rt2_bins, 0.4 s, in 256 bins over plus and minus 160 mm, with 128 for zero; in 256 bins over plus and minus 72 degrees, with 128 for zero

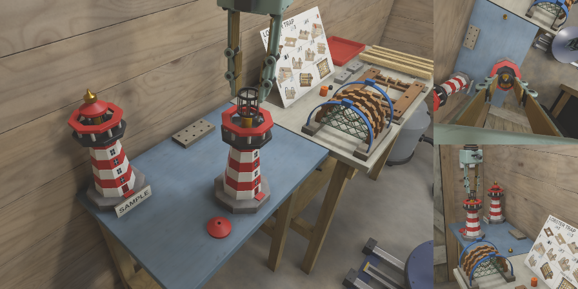R 717 583 338, -1 0 -100, -96 -27 1, 47. Camera 375 1061 664, 52 -57 -64, -74 -67 0

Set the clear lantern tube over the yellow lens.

0 128 128 111 128 128 128 220
